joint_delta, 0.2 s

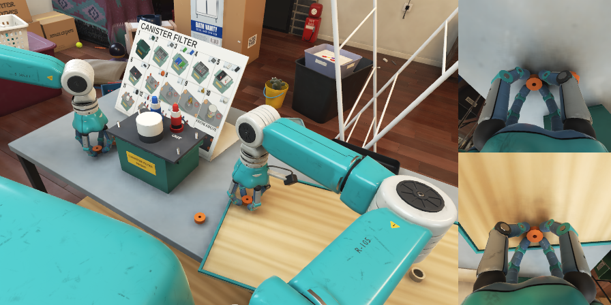R joints 80 52 -69 102 87 -89 -65, 473 -182 23, 0 1 -100, -66 75 0, 26, tips 0 -20 123, 20 0 123, 0 20 123, -19 0 123. L joints 94 63 -95 99 -81 71 67, 493 266 14, 0 0 -100, 97 25 0, 24, tips 0 18 124, 19 0 123, 0 -20 123, -19 0 124. Torso joints 309. Base. Camera -12 -280 566, 74 23 -63, 35 -94 6

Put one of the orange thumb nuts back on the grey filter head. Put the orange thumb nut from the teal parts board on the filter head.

R500500500500500500500494t500503500i497500499m500496499r504500499 L500500500500500500500483t500494497i491500496m500509496r510500495 B500500500
